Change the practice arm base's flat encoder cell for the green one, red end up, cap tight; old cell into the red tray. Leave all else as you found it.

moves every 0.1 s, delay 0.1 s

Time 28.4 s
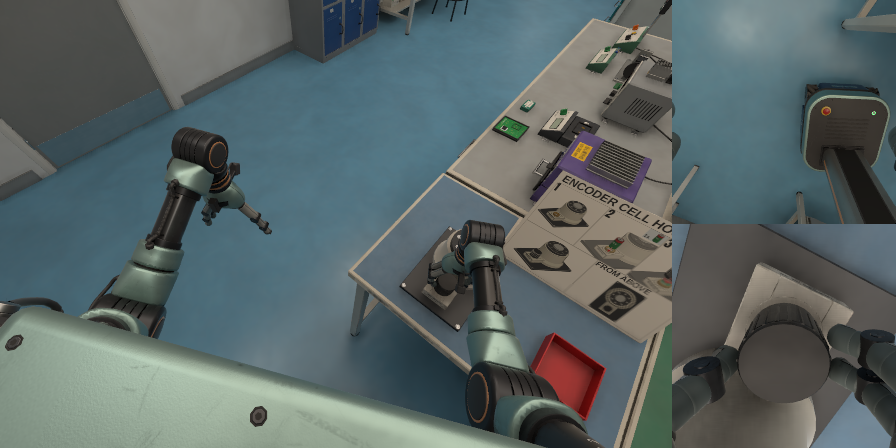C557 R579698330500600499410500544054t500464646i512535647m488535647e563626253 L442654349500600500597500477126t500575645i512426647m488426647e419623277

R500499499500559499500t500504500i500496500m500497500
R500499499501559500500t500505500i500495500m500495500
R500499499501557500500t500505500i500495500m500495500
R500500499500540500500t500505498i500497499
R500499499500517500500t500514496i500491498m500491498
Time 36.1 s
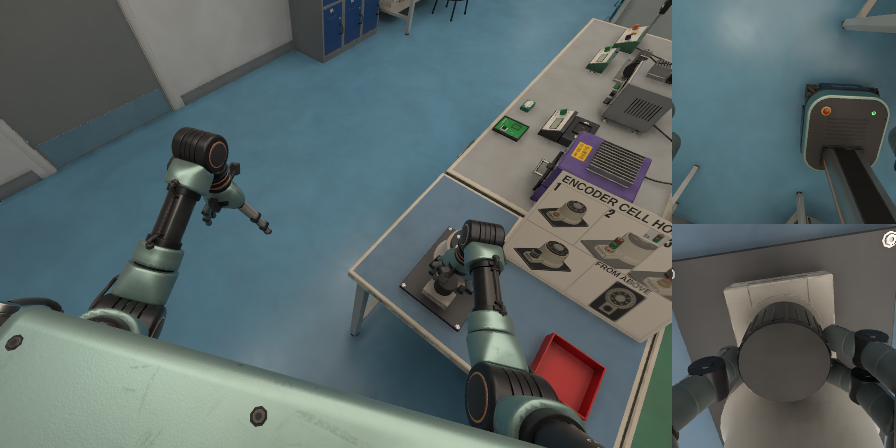C557 R579698330500600499418500558046t500468645i512531646m488531646e563626253 L442654349500600500597500477126t500575645i512426647m488426647e419623277

R499498499500441500500t500506499i500496499m500496499
R499498499500441501500t500499500i500501500m500501500
R500498499500466501500t500498500i500502500m500502500
R500499499501511500500t500498500i500503500m500503500
R500499499500545499500t500497500i500503500m500503500
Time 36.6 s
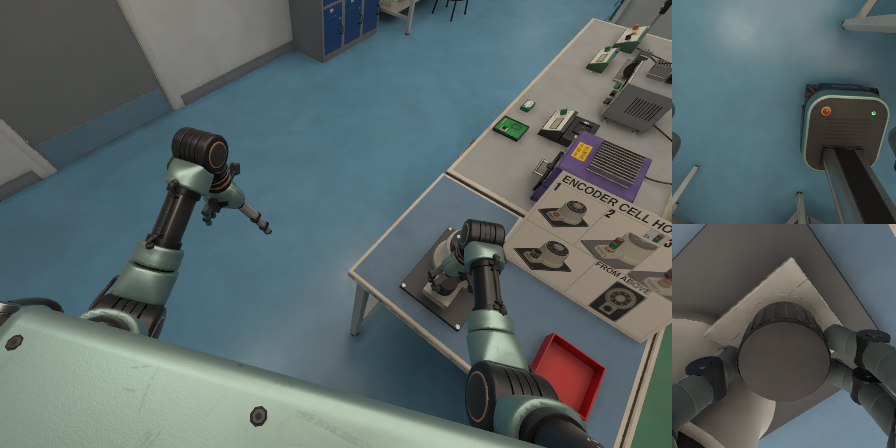C557 R579698330500600499402500481050t500465645i512533646m488532646e563626253 L442654349500600500597500477126t500575645i512426647m488426647e419623277

R500500498500558500500m500503500
R500499498500559500500i500502500
R501499498500559500500
R500499499500560500500t500505500i500495500m500496500
R501500499500559500500i500495500
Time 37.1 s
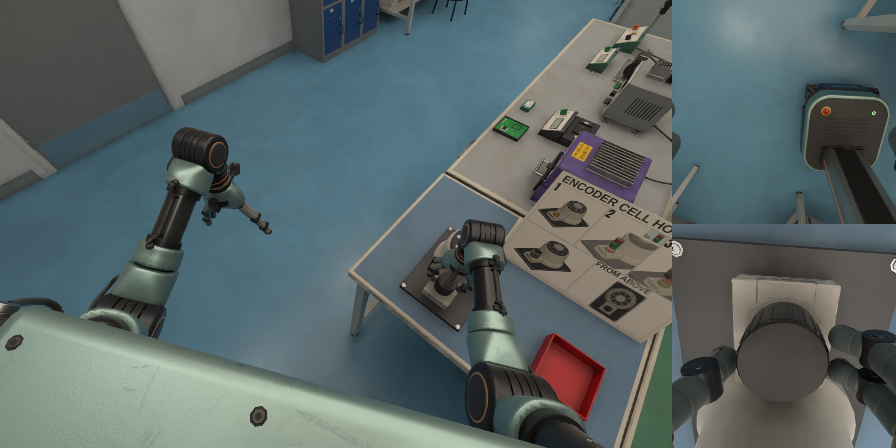C557 R579698330500600499432500574055t500463645i512535646m488535646e563627253 L442654349500600500597500477126t500575645i512426647m488426647e419623277

R500499499500549500500t500505500i500495500m500496500
R500499499500507500500t500504499i500498500m500499500
R500499499500466500500t500513497i500492498m500492499
R500499499500445500500t500521494i500485496m500486497
R500499499500441500500m500486497
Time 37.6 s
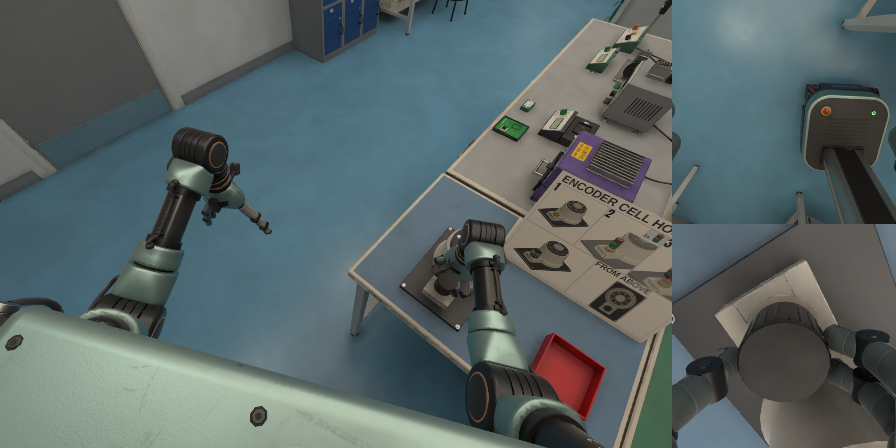C557 R579698330500600499446501584047t500467645i512531646m488531646e563626253 L442654349500600500597500477126t500575645i512426647m488426647e419623277

R500499499500441500500t500520495i500485497m500485497
R500498499500440501500t500516496i500488498m500488498
R500498499500440501500t500507499i500495499m500495499
R500499499500443500500t500499500i500501500m500501500
R500499499500474500500t500498500i500502500m500502500
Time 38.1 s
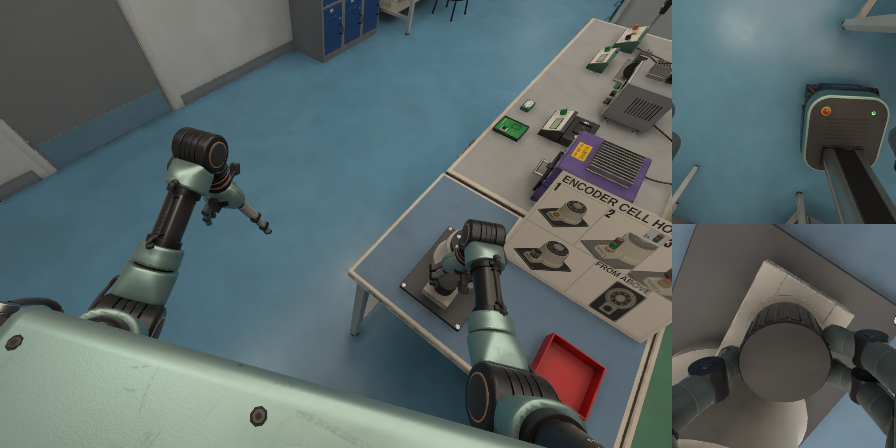C557 R579698330500600499400500494047t500467645i512531646m488531646e563626253 L442654349500600500597500477126t500575645i512426647m488426647e419623277

R500499499500519500500t500497500i500503500m500503500
R500499499500550500500t500498500i500503500m500503500
R500499499500559500500t500498500
R500499499500558499500
R500499499500559499500i500501500m500501500
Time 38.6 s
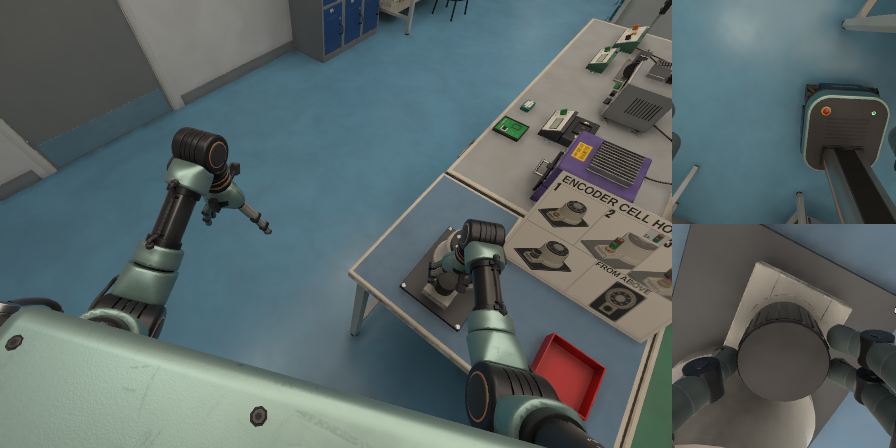C557 R579698330500600499410500544054t500464645i512535646m488534646e563626253 L442654349500600500597500477126t500575645i512426647m488426647e419623277

R500499499501559500500t500505500i500495500m500495500
R501499498501560500500
R501499498500542500500t500501500i500499500m500499500
R500499499500497500500t500509498i500494499m500495499
R500499499500459500500t500518495i500487497m500488497
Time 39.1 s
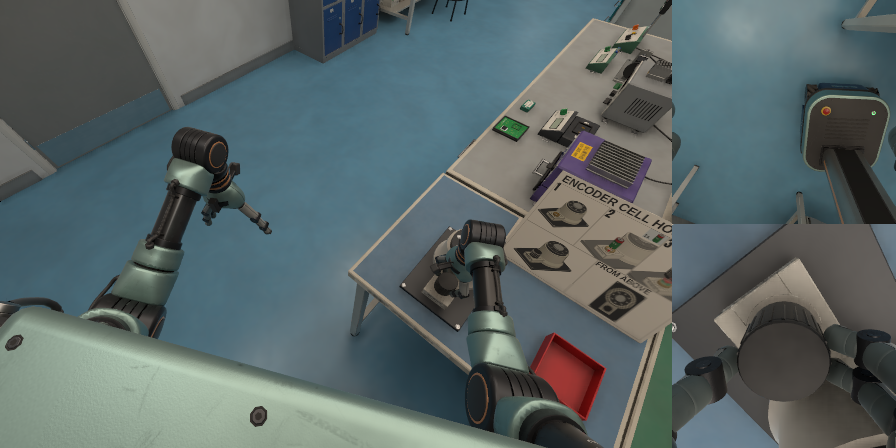C557 R579698330500600500476500597050t500465645i512532646m488532646e563627253 L442654349500600500597500477126t500575645i512426647m488426647e419623277

R500499499500442500500t500523493i500483496m500484496
R500499499500440500500t500520495i500485497
R500498500500442500500t500521495i500483497m500484497
R500498499500440501500t500515497i500488498m500488498
R500499499500441501500t500505499i500496499m500496499
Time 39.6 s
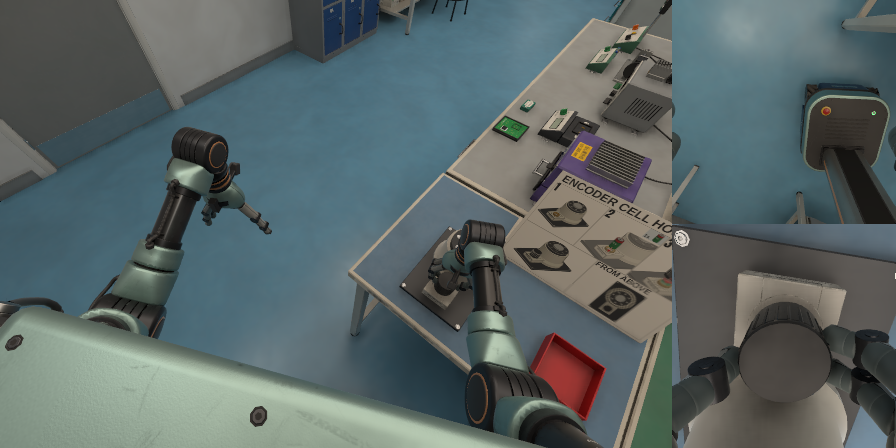C557 R579698330500600500405500531045t500468645i512530646m488530646e563627253 L442654349500600500597500477126t500575645i512426647m488426647e419623277

R500499499500446500500t500499500i500501500m500501500
R500499499500483500500t500498500i500502500m500502500
R500499499500528500500t500497500i500503500m500503500
R500499499500553500500m500503500
R500499499500559499500
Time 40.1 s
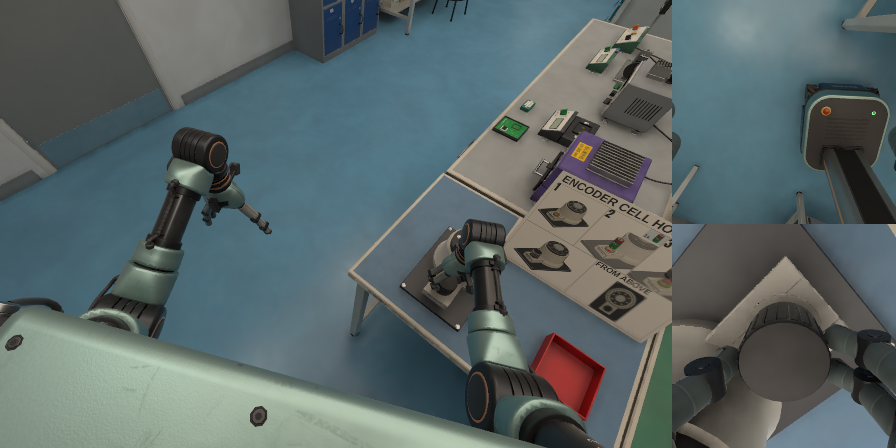C557 R579697330500600499400500507051t500465645i512533647m488533646e563626253 L442654349500600500597500477126t500575645i512426647m488426647e419623277

R500499499500559499500i500502500m500502500
R500499499500559500500i500499500m500500501
R501499499500560500500t500505500i500495500m500496500
R501499498500559500500i500495500m500495500
R500499499501547500500t500502500i500498500m500498500
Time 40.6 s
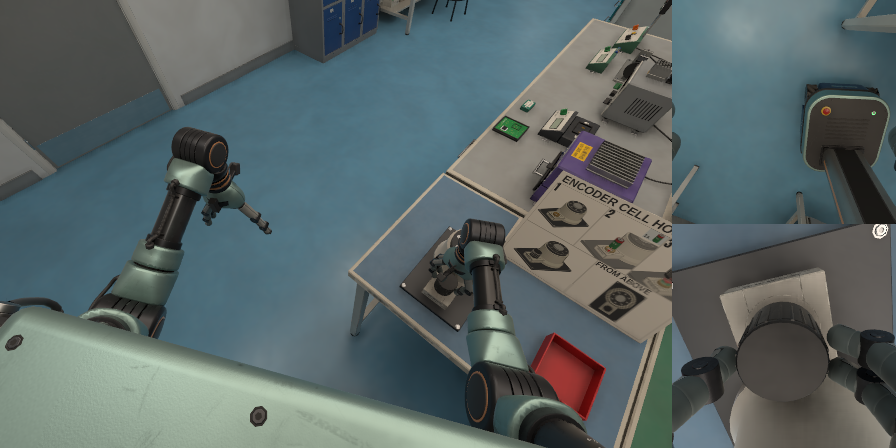C557 R579697330500600499458501591050t500465645i512532647m488533647e563626253 L442654349500600500597500477126t500575645i512426647m488426647e419623277

R500499499501523500500t500511498i500493499m500493499
R500499499500507500500t500520495i500486497m500486497
Rt500522494i500484496m500485496
Rt500521494i500483496m500484496
R500499499500486500500t500518496i500486497m500487497
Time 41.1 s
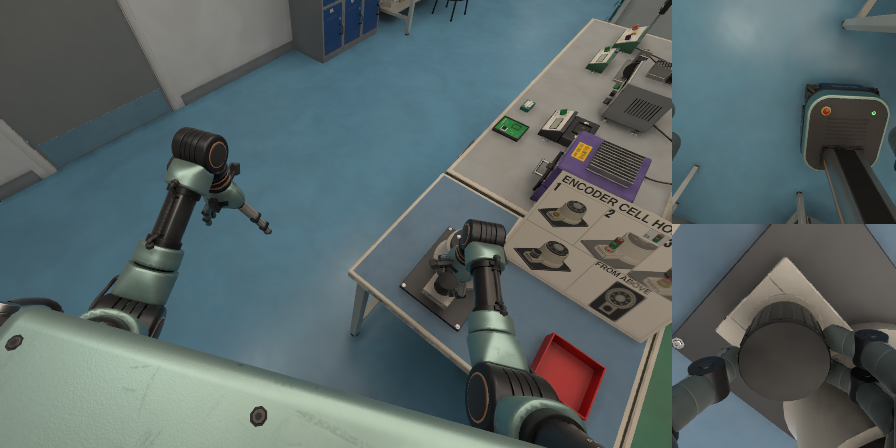C557 R579698330500600499488501599046t500468645i512531646m488530646e563627253 L442654349500600500597500477126t500575645i512426647m488426647e419623277

R500499499500463500500t500516496i500487497m500488497
R500499499500446500500t500515497i500488498m500489498
R500498499500440500500t500514497i500489498m500490498
R500498499500439500500t500513497m500491498
R500498498500439501500i500490498
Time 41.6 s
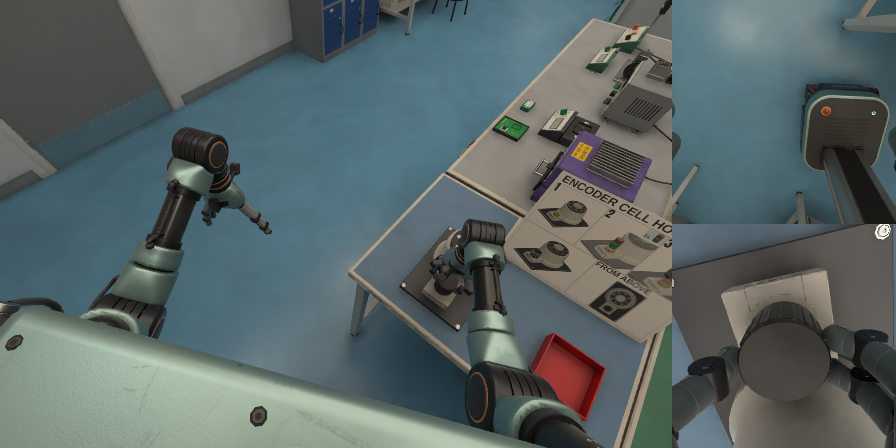C557 R579697330500600499423501563046t500467645i512531647m488530646e563627253 L442654349500600500597500477126t500575645i512426647m488426647e419623277

R500497498500438501500t500512497
R500497499500440500500
R500498499500453500500
R500498499500476500500
hold
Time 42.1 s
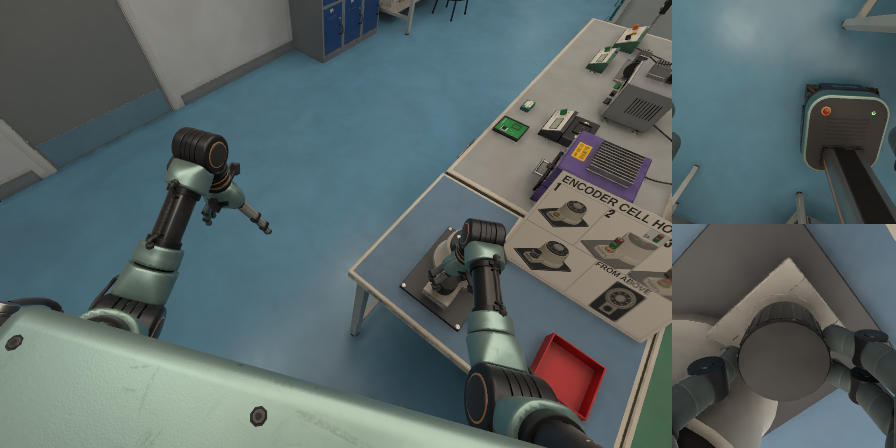C557 R579697330500600499404500472046t500467645i512531647m488530646e563627253 L442654349500600500597500477126t500575645i512426647m488426647e419623277

hold
hold
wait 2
R501500498
hold
hold
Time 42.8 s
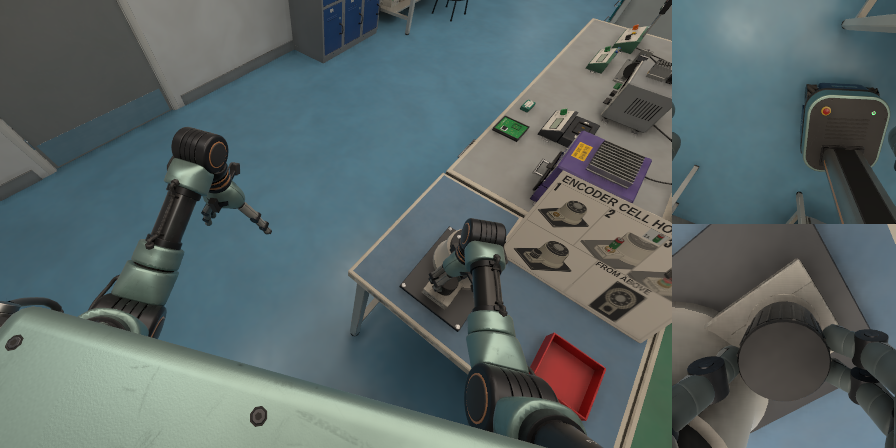C557 R579697330500600499404500471046t500467645i512531647m488530646e563627252 L442654349500600500597500477126t500575645i512426647m488426647e419623277

hold
R500493499500507500500
R500487499500516500500
R500478499500530500500
R503472496500542500500
R517477484500545500500
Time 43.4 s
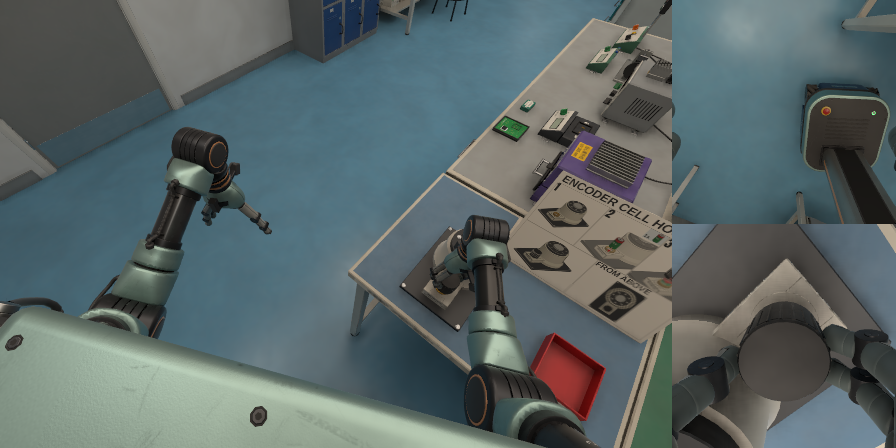C557 R579690329500600499400500501046t500467645i512531647m488530646e562627251 L442654349500600500597500477126t500575645i512426647m488426647e419623277

R533488471500544500500
R548500465500538500500
R556506469500529500500
R560513478500519500500
R557519490500509500500
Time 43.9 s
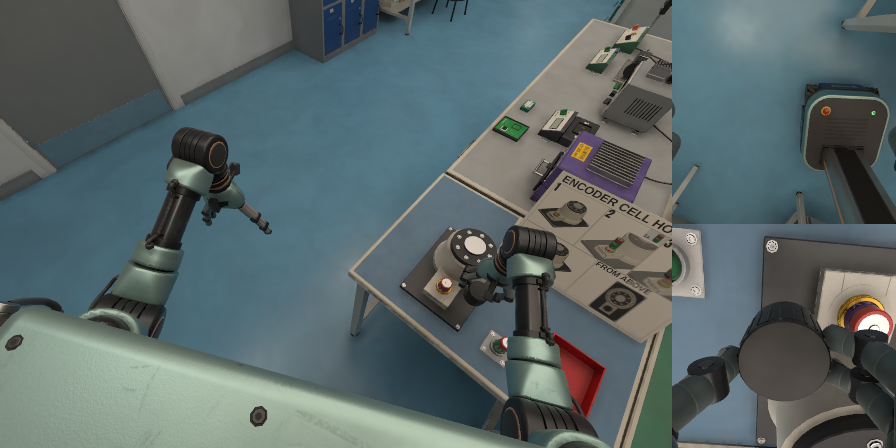C557 R600688317500600500422500562046t500467645i512531647m488530646e581629240 L442654349500600500597500477126t500575645i512426647m488426647e419623277

R544529496500504500500
R526536499
R510535499
R502529498
R499519499
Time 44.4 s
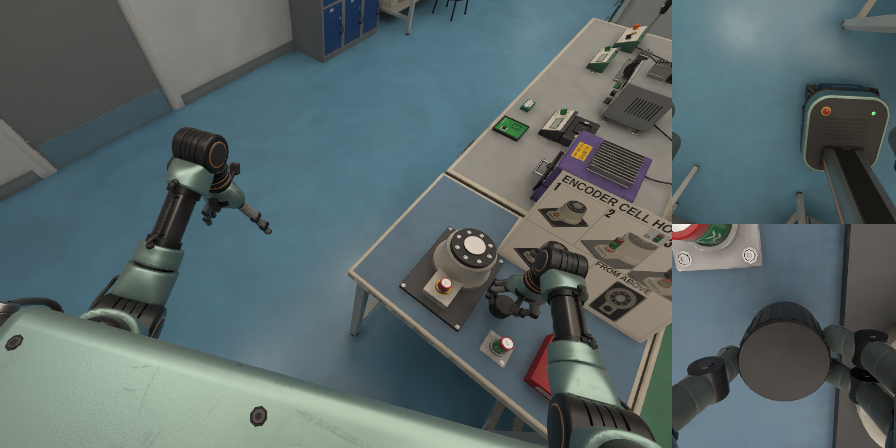C557 R616704315499600499426500567046t500467645i512531647m488530646e587625244 L442654349500600500597500477126t500575645i512426647m488426647e419623277

R499512498t500509498i500492498m500494499
R499505499t500503500i500497500m500498500
Rt500499500i500501500m500501500
Rt500498500i500502500m500502500
Rt500497500i500504500m500503500
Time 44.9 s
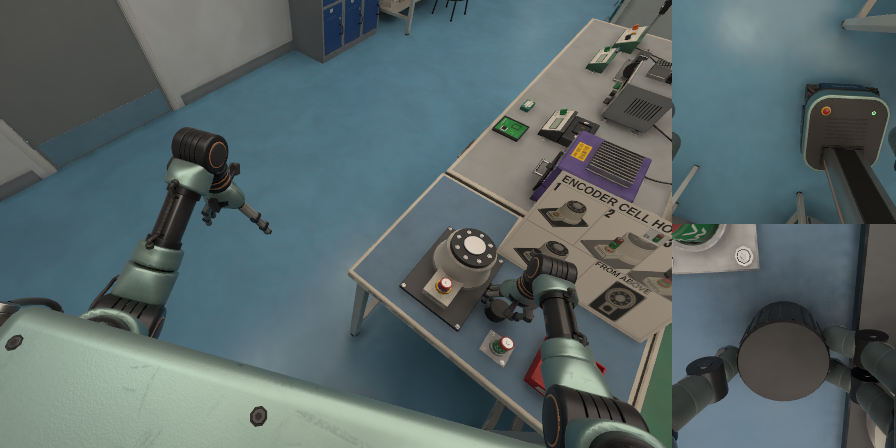C557 R616709315500600500425500567049t500465645i512532647m488531647e587625245 L442654349500600500597500477126t500575645i512426647m488426647e419623277

Rt500497500i500504500m500504500
Rt500497500
Rt500499500i500503500m500503500
hold
Rm500502500
hold
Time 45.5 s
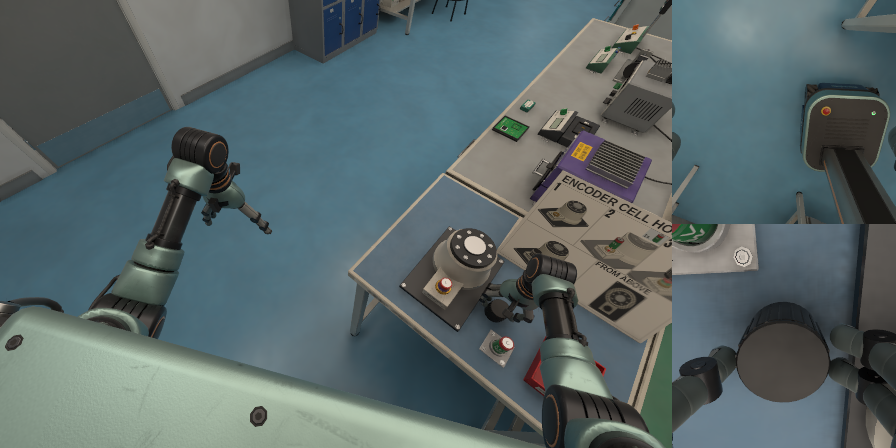C557 R616709315500600500425500567057t500462645i512537647m488536646e587625245 L442654349500600500597500477126t500575645i512426647m488426647e419623277

hold
R500492500
R500484500
R496473499
R488466498t500504500i500496500m500496500
R470469499t500505500i500495500m500495500
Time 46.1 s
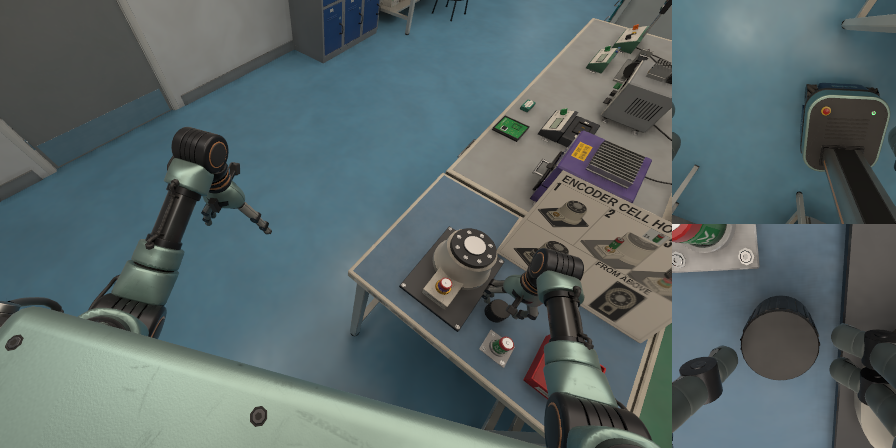C557 R614699315500600500425500567056t500463645i512536647m488536646e587626241 L442654349500600500597500477126t500575645i512426647m488426647e419623277

R451477502t500505500i500495500m500495500
R440485512t500501500i500499500m500499500
R441490522t500508499i500494499m500494499
R449495528t500502500i500497500m500498500
R461498528t500507499i500494499m500495499
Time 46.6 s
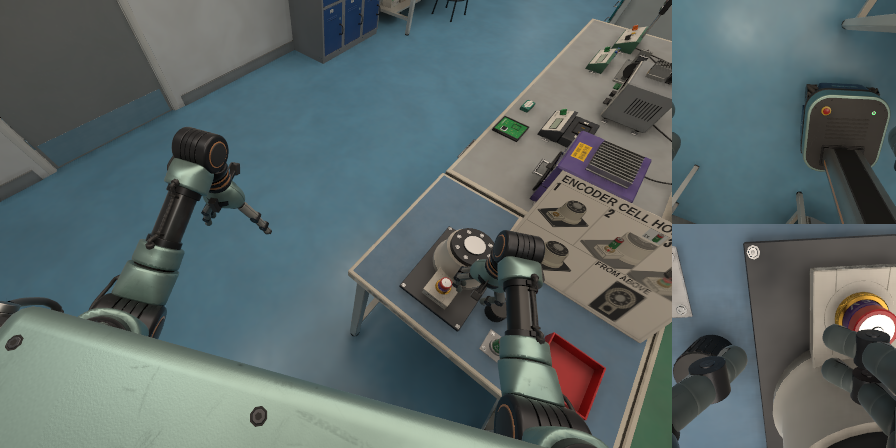C557 R587692323500600500425500567042t500471645i512530646m488530646e569629245 L442654349500600500597500477126t500575645i512426647m488426647e420623277

R474499522t500498500i500501500m500500501
R485500514i500501500
R494500505
hold
R500499498
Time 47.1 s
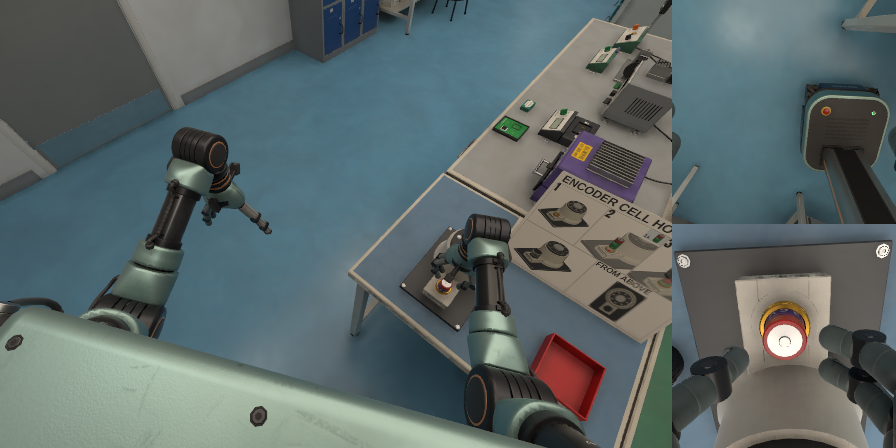C557 R579692330500600499425500567043t500469645i512529646m488530647e562627252 L442654349500600500597500477126t500575645i512426647m488426647e419623277

hold
hold
R501503499
R500508499
R500514499
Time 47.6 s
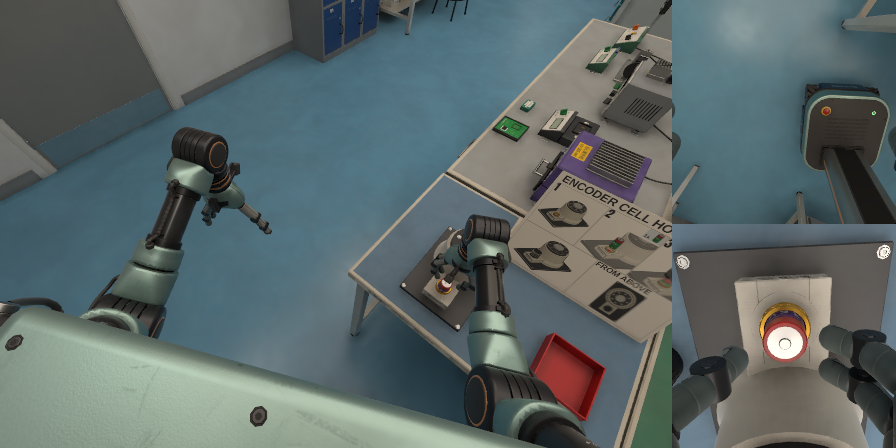C557 R579694329500600499425500567043t500469645i512529646m488530647e563627252 L442654349500600500597500477126t500575645i512426647m488426647e419623277

R500518499t500502500i500498500m500498499
R500516499t500504500i500497500m500495499
R500511499t500502501m500496500
R500505499t500509500i500496500m500496500
Rt500504500i500496500m500496500
